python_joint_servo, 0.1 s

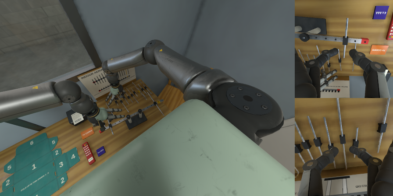R joints 83 16 -113 66 -62 5 53, 607 -120 77, 0 5 -100, 2 100 5, 23, tips 0 -21 145, 23 100 131, 0 19 147, -23 101 131. L joints 96 20 -108 115 -70 -2 87, 414 38 191, -1 -5 -100, 13 99 -6, 23, tips 0 21 145, 23 -102 130, 0 -20 147, -23 -102 130. Torso joints 829. Base. Camera 112 -42 762, 43 -32 -84, -59 -81 0
right.servo_j([1.444, 0.284, -1.971, 1.144, -1.076, 0.089, 0.925])
right.gripper.move(0.023)
right.move_thumb(0.000, -0.021, 0.145)
right.move_index(0.023, 0.100, 0.131)
right.move_middle(0.000, 0.019, 0.147)
right.move_ring(-0.023, 0.101, 0.131)
left.servo_j([1.668, 0.343, -1.892, 2.007, -1.216, -0.031, 1.516])
left.gripper.move(0.023)
left.move_thumb(0.000, 0.021, 0.145)
left.move_index(0.023, -0.102, 0.130)
left.move_middle(0.000, -0.020, 0.147)
left.move_ring(-0.023, -0.102, 0.130)
torso.move(0.829)
base.move(0.000, 0.000, 0.000)

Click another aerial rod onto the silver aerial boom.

right.servo_j([1.421, 0.272, -1.980, 1.112, -1.058, 0.090, 0.902])
right.move_index(0.023, 0.103, 0.128)
right.move_middle(0.000, 0.020, 0.147)
right.move_ring(-0.023, 0.103, 0.129)
left.servo_j([1.668, 0.343, -1.892, 2.006, -1.216, -0.031, 1.515])
